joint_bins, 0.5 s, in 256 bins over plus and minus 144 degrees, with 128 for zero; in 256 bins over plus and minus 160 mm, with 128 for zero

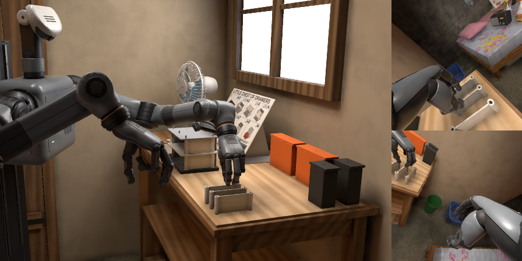R joints -6 73 27 130 70 -84 29, 479 -399 960, 0 0 -100, 100 0 0, 50, tips 17 14 124, 27 80 125, 6 80 125, -13 40 67. L joints 65 26 -47 76 77 -64 -19, 663 -57 847, 3 -7 -100, -35 93 -8, 19, tips 17 -29 124, 25 -65 125, 6 -65 125, -13 -40 66. Torso joints 516. Base. Camera 656 -1287 1262, -7 97 -21, 100 8 1

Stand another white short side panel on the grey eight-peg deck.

128 128 128 128 128 128 128 132 128 128 128 128 128 128 128 128 128 128 128 128 127 127 127 127 127 130 127 52 128 128 128 128 128 128 128 128 128 128 128 128 128 128 128 128
